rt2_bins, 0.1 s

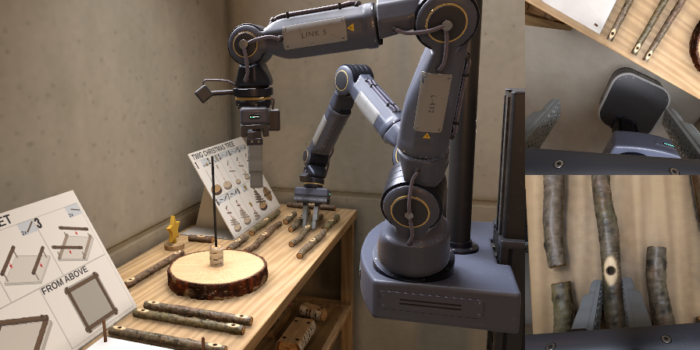R 405 -435 17, 2 36 -93, 100 -6 0, 20. L 331 329 342, 0 0 -100, 34 -94 0, 110. Base. Camera 29 1238 535, 30 -93 -20, -95 -30 -2

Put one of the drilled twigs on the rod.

0 128 129 135 128 128 128 255 128 128 128 128 128 128 0 128 128 128
